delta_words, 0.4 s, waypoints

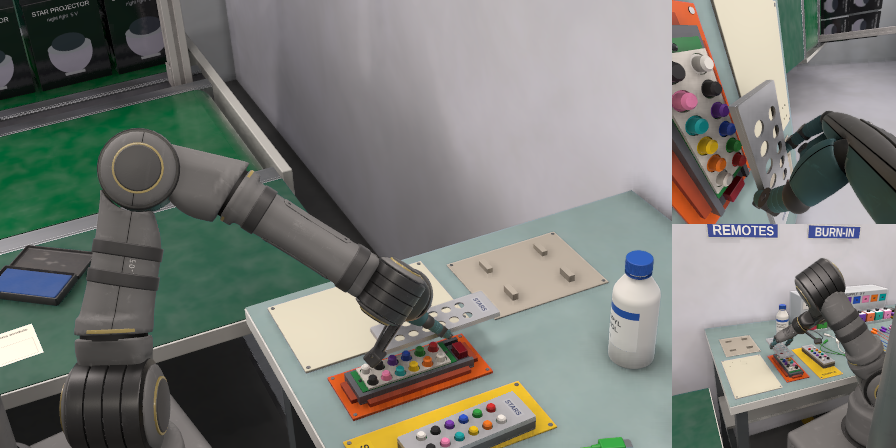R 60 901 1134, 56 79 24, -38 -1 92, 31, tips 12 9 105, 13 69 105, 6 37 53. Base. Camera 965, -4 55 84, 100 8 0

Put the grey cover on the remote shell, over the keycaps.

R left 39 down 17 near 33 tipleft 1 close 15t501523496i502477496m500500500 B500500500
